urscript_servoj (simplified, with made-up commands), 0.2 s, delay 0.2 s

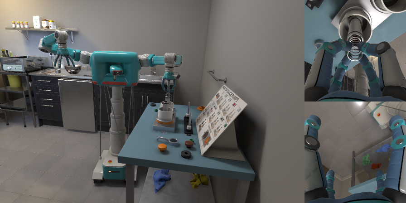R joints 83 90 -51 124 117 -103 -32, 328 -332 339, 0 0 -100, 0 100 0, 126, tips 0 -73 123, 72 0 123, 0 72 123, -72 0 123. L joints 69 75 -57 82 -88 96 14, 499 455 220, 0 0 -100, 99 -14 0, 20, tips 0 16 123, 17 0 123, 0 -17 123, -17 0 123. Torso joints 509. Base. Camera 1696 339 500, -96 1 -29, -1 100 4
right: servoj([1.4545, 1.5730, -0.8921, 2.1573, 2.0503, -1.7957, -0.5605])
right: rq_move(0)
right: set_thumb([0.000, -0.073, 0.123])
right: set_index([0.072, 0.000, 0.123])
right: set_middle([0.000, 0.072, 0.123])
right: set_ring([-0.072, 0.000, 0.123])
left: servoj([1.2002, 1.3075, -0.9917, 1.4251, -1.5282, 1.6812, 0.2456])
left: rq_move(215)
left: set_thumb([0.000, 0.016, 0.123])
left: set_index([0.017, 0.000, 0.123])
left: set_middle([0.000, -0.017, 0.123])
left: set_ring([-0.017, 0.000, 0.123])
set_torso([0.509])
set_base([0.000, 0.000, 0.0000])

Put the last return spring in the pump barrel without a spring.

left: servoj([1.1475, 1.2968, -1.0037, 1.4373, -1.5492, 1.6208, 0.2495])
left: rq_move(245)
left: set_thumb([0.000, 0.005, 0.118])
left: set_index([0.005, -0.001, 0.117])
left: set_middle([-0.001, -0.001, 0.115])
left: set_ring([-0.006, -0.001, 0.118])
set_base([0.000, 0.000, -0.0001])
